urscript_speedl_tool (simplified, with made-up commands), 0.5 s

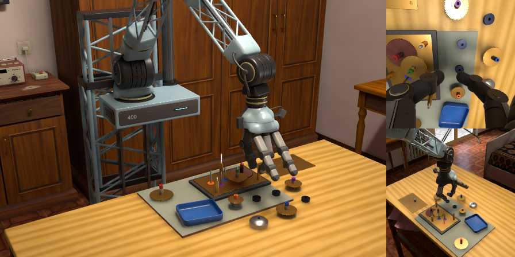R 180 593 1275, 4 100 -6, 46 -7 -88, 21, tips 0 -23 176, 30 125 157, 0 21 178, -30 125 157. Camera 699, 0 35 94, 100 1 0

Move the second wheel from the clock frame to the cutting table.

speedl(in_tool([-0.024, -0.150, 0.019, 0.00, -0.03, 0.44]), a=5)
rq_move(219)
set_thumb([0.000, 0.000, 0.000])
set_index([0.000, 0.000, 0.000])
set_middle([0.000, 0.000, 0.000])
set_ring([0.000, 0.000, 0.000])
